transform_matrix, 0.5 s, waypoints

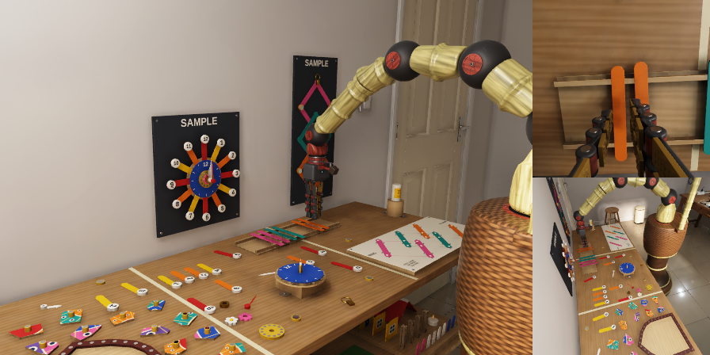R 787 -15 63, 0 0 -100, -10 99 0, 22. Base. Camera -344 1097 527, 77 -60 -21, -62 -79 1
matrix: -0.995 -0.103 0.000 0.787 -0.103 0.995 -0.004 -0.015 0.000 -0.004 -1.000 0.063; gripper: 0.022
base: 0.000 0.000 0.000

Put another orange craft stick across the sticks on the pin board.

matrix: -0.996 -0.094 0.004 0.790 -0.095 0.996 -0.004 -0.017 -0.003 -0.005 -1.000 0.032
